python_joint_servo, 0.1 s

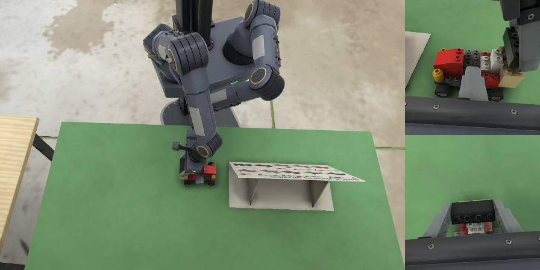R joints -19 53 -24 101 147 -45 142, 439 -263 108, -14 -38 -91, -93 37 -1, 63. L joints -25 92 26 101 26 -79 137, 427 -189 70, 82 -32 -47, -36 -93 0, 0. Torso joints 573. Base. Camera 830 -368 1214, -40 18 -90, 36 93 3
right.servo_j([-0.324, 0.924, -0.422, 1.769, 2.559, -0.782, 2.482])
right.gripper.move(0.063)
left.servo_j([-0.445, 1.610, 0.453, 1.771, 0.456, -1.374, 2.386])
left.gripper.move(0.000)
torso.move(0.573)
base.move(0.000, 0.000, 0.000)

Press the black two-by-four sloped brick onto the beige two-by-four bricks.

right.servo_j([-0.322, 0.923, -0.422, 1.768, 2.558, -0.780, 2.480])
right.gripper.move(0.053)
